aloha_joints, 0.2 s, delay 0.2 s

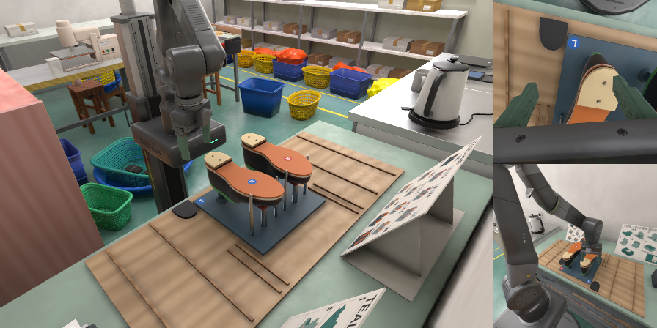R joints 17 21 107 0 52 -33, 385 -167 220, 0 0 -100, -28 96 0, 87. Torso joints 505. Base. Camera 997 -575 650, -59 58 -56, 71 70 -3
[0.295, 0.362, 1.872, 0.002, 0.907, -0.581, 0.79, 0.505, 0.000, 0.000, 0.000]

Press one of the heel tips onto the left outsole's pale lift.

[0.373, 0.420, 1.889, -0.003, 0.828, -1.259, 0.79, 0.505, 0.000, 0.000, 0.000]
